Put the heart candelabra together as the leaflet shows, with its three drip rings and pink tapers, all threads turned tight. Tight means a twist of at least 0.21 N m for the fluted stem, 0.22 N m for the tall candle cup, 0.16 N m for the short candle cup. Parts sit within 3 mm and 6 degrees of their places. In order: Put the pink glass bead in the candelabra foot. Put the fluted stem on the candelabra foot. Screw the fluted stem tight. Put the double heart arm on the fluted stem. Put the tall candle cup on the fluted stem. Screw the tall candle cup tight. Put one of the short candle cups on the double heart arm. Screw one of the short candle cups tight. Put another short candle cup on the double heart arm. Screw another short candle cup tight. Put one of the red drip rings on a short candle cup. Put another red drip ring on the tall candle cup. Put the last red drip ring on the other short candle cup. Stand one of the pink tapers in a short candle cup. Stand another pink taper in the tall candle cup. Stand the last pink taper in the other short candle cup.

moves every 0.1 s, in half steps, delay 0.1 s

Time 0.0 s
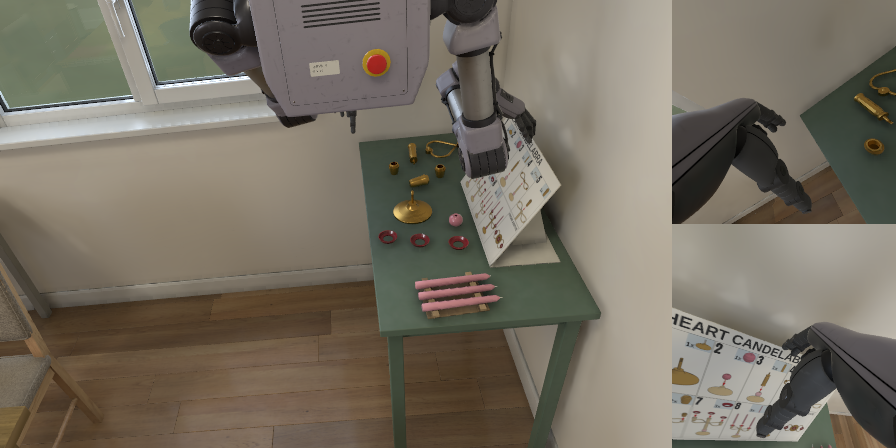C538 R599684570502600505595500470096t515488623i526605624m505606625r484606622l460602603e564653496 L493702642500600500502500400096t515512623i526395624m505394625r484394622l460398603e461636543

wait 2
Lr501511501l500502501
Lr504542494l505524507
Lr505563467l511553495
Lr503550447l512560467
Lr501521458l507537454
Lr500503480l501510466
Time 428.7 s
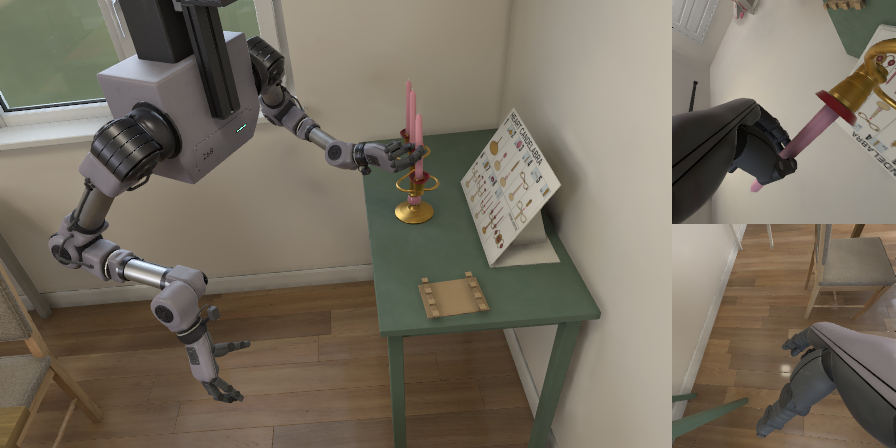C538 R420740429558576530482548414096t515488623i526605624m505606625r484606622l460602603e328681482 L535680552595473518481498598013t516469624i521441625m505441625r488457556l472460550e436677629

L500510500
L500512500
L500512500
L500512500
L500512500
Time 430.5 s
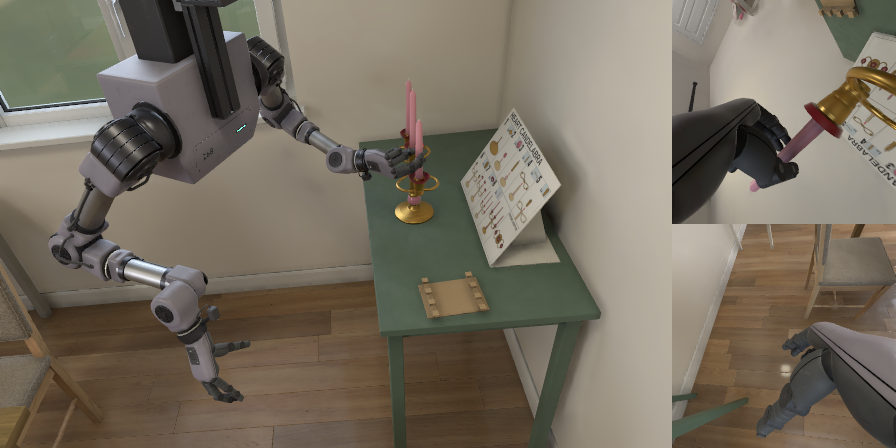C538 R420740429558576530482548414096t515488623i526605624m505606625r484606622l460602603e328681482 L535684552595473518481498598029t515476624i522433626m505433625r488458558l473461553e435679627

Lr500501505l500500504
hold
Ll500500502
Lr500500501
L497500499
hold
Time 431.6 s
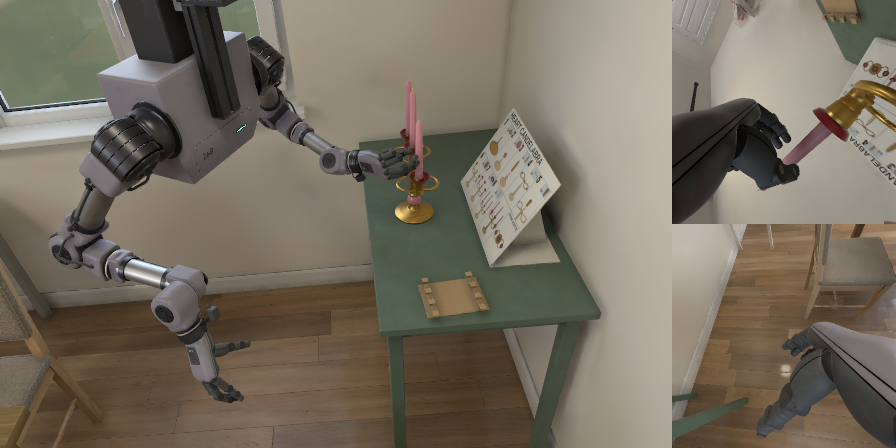C538 R420740429558576530482548414096t515488623i526605624m505606625r484606622l460602603e328681482 L529684551595473518481498598033t515477624i523429626m505430625r489460566l473463559e429679627

L413508495
L411510496
L411510496
L412510498
L412510498
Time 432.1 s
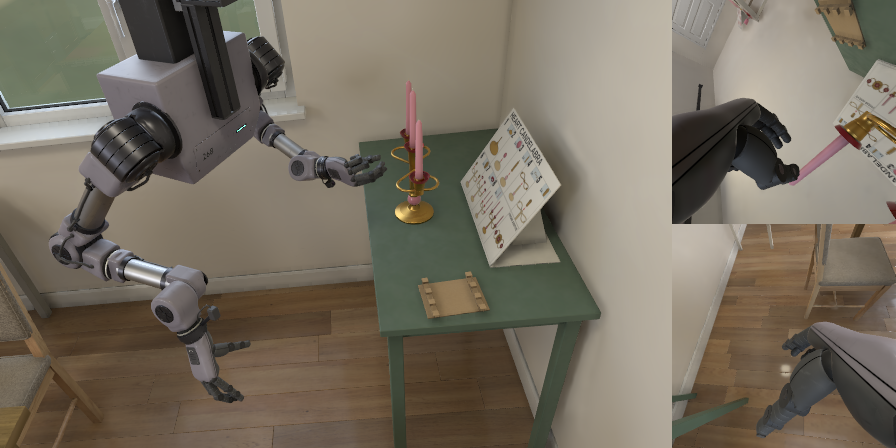C538 R420740429558576530482548414096t515488623i526605624m505606625r484606622l460602603e328681482 L506686549595473519480498598033t515477624i523429626m505430625r489460566l473463559e407674624

L427510498
L444508499
L468504499
L488502501502502499500
hold
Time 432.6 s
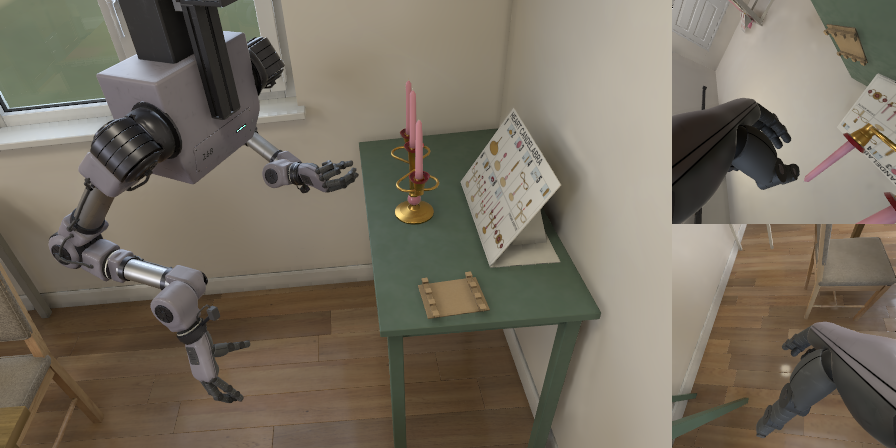C538 R420740429558576530482548414096t515488623i526605624m505606625r484606622l460602603e328681482 L489688548595473518480498598033t515477624i523429626m505430625r489460566l473463559e391666619

L502500499
hold
hold
hold
hold
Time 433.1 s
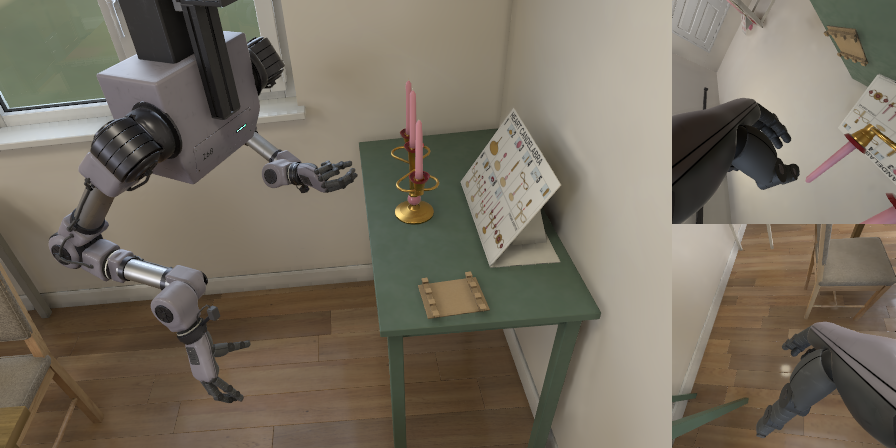C538 R420740429558576530482548414096t515488623i526605624m505606625r484606622l460602603e328681482 L489688548595473518481497598033t515477624i523429626m505430625r489460566l473463559e391665620

hold
hold
hold
hold
hold
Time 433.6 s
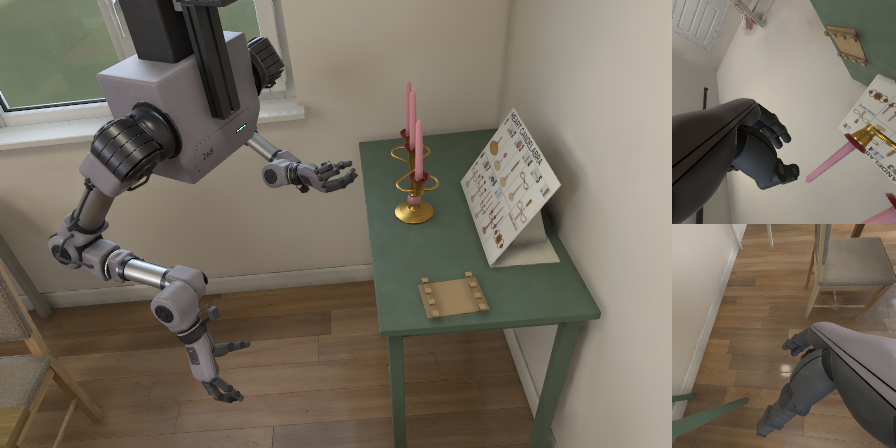C538 R420740429558576530482548414096t515488623i526605624m505606625r484606622l460602603e328681482 L489688548595473518481497598033t515477624i523429626m505430625r489460566l473463559e391665620

done
